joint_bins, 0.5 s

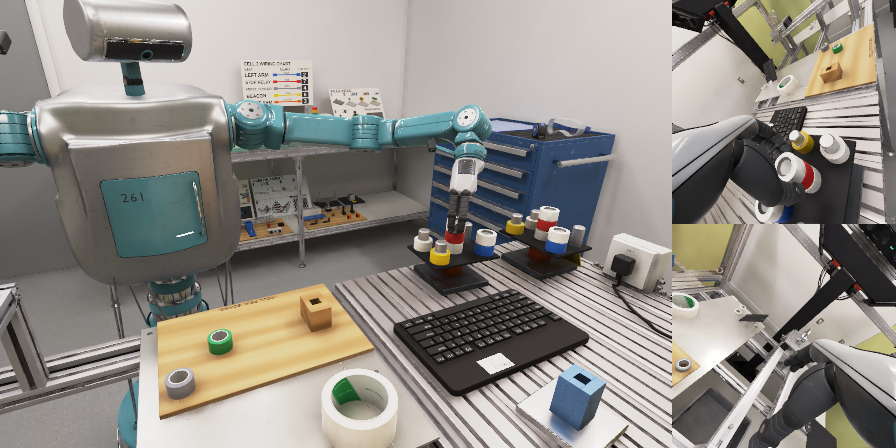R joints 125 47 -76 108 82 -96 60, 518 -203 339, 0 0 -100, 100 0 0, 96, tips 15 -12 123, 21 106 124, 4 106 125. L joints 61 77 -32 61 106 -84 -62, 481 582 140, 0 0 -100, -76 65 0, 44, tips 14 -17 124, 24 -75 125, 6 -76 126. Torso joints 224. Camera 1064 21 453, -84 39 -38, 43 90 0

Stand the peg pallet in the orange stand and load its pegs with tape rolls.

128 128 128 128 128 128 128 255 128 128 128 128 128 128 128 128 128 143 126 130 126 120 115 133 139 128 131 128 128 124 128 128 125 128 128
